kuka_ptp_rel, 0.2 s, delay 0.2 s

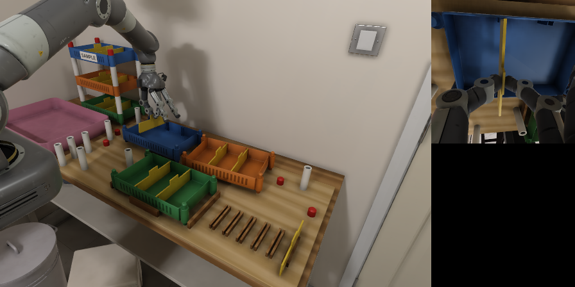R joints -15 63 9 57 -37 81 93, 714 213 947, -9 -13 -99, 1 -99 13, 0, tips 0 -13 176, 30 106 171, 0 10 178, -30 97 176. Torso joints 855. Camera -60 -571 1422, 74 45 -50, 53 -85 3

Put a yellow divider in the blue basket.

PTP_REL {A1 -0.20, A2 -0.69, A3 -0.13, A4 1.55, A5 0.18, A6 -2.18, A7 1.60}
